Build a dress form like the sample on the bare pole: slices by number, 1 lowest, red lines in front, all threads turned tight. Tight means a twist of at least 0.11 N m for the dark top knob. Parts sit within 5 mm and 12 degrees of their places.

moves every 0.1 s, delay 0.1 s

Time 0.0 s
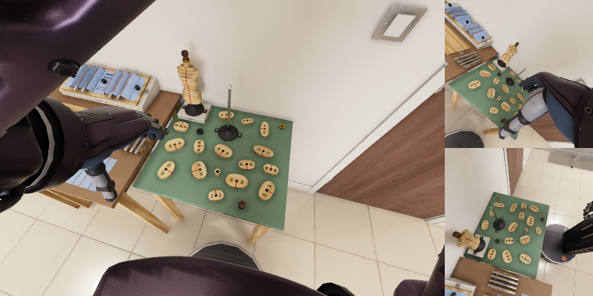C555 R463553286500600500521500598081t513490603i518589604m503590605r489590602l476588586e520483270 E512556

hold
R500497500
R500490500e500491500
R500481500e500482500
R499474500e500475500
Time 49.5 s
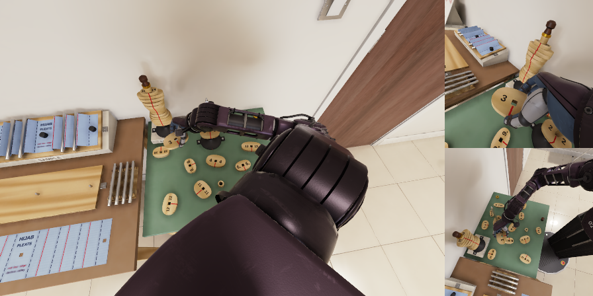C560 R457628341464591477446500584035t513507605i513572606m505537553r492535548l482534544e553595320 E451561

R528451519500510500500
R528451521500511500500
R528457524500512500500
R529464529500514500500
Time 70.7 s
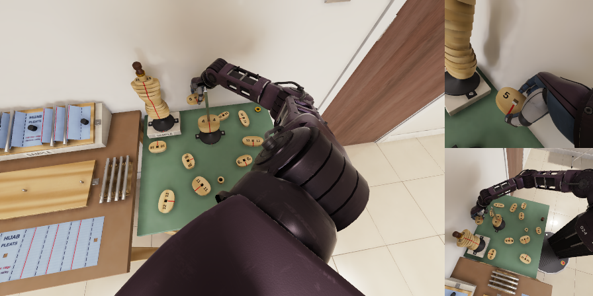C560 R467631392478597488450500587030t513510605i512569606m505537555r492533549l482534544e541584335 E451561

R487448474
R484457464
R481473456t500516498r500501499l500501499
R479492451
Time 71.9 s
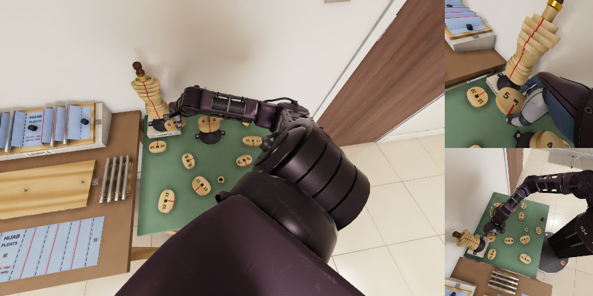C560 R450639356478597487450500587030t512510605i512569606m505538553r491536547l482535543e537599325 E451561

R493556488
R495551490
R496540493e490513488
R497527495
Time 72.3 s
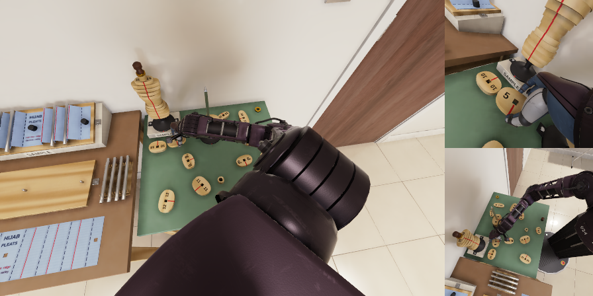C560 R447660352478597487450500587030t512510605i512569606m505538553r491536547l482535543e533607318 E451561

R498514498
hold
R500501499
hold
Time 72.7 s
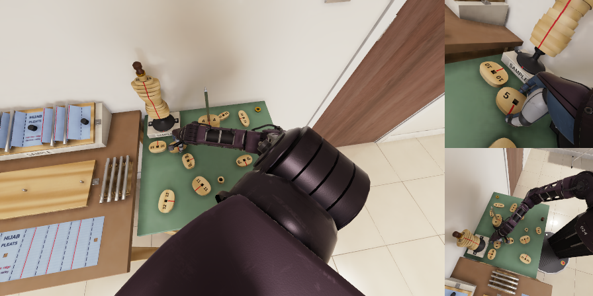C560 R447666351478597487450500587030t512510605i512569606m505538553r491536547l482535543e531608317 E451561

R500500499
hold
hold
hold
R499501500
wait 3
Rt501508499i501492499
R500500500t500501500i500500501
Rt500498500i500502500
Rt500496500i500504500
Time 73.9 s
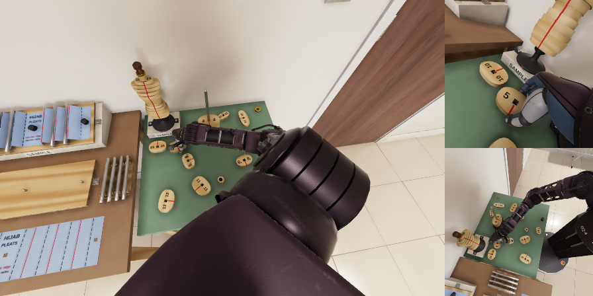C560 R447666351478597487450500587032t512509604i512570606m505538553r491536547l482535543e531608317 E451561

R499500499t500490500i500510499m500499502r500500501l500500501
R499498499t500487500i500514499m500500505r500498505l501497503
R501494499i500509500m500500505r500499504l500499504
R502489500499500502500t500496500m500500505r500498504l501498505
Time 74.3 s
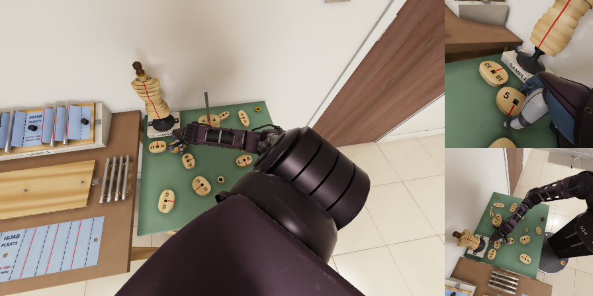C560 R447665351478597487450500587049t512498605i512582605m505537556r491535549l482534544e532608317 E451561

R502487500497499506500i500499500m500500504r500499504
R501488500495499509500m500499504r500499504l501499503
R500492499494499510500r500501503
R500497499494498509500t501501500r500500502
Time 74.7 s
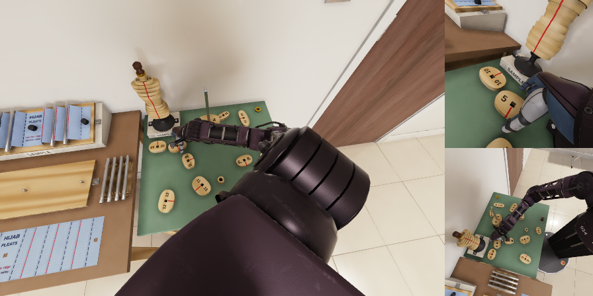C560 R447661351470594483450500586051t512496605i512582605m505537561r491533554l482533549e536606319 E451561

R500499499496498506500r500500501l500500501
hold
hold
R499500499
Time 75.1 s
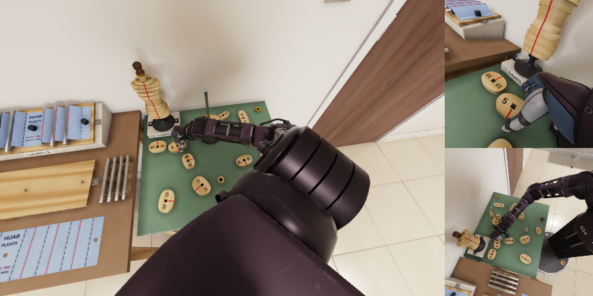C560 R447660351464591478448500585049t513497605i512582605m505536562r492534555l482532550e537605319 E451561

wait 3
R499507499t500504500i500495500
R499513500
R499515500t500504500i500495500
R500510500t500504500i500497500
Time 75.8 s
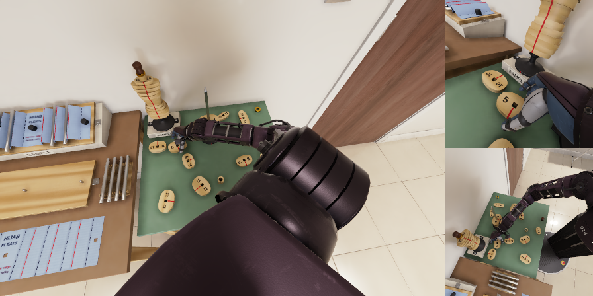C560 R447663351464591478448500585045t513500605i512578605m505536562r491534555l482532550e536605319 E451561

R500505499i500495500
R500502499i500499500
Rt500504500i500494500
Rt500501500i500501500
